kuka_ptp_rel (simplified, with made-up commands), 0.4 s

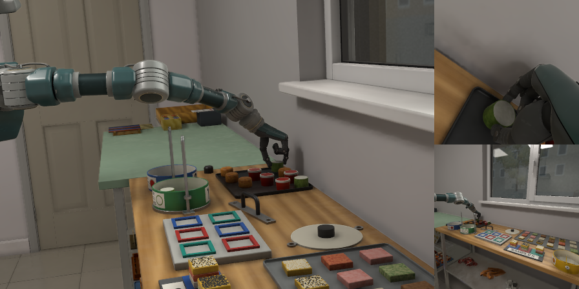R joints 91 49 -121 46 79 -37 51, 697 -536 879, 6 -4 -100, 79 -61 7, 19, tips 15 23 124, 16 71 126, 6 43 69, -10 41 61, -22 40 56. Torso joints 681. Base. Camera -722 -1538 1272, 74 65 -18, 65 -76 -7

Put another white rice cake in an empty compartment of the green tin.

PTP_REL {A1 11.12, A2 11.16, A3 -2.52, A4 21.14, A5 -13.28, A6 -10.36, A7 14.69}
GRIP(4.6)
